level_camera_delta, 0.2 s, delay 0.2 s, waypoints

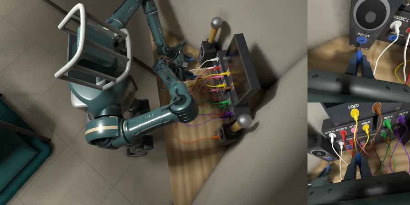R 141 976 505, 75 66 8, 11 -1 -99, 13. L 158 1123 699, 76 64 10, 12 0 -99, 14. Base. Camera 1981, -5 94 35, 100 5 0

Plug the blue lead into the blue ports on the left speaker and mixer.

R501499500500500500487 L504498498500499501486 B500500500
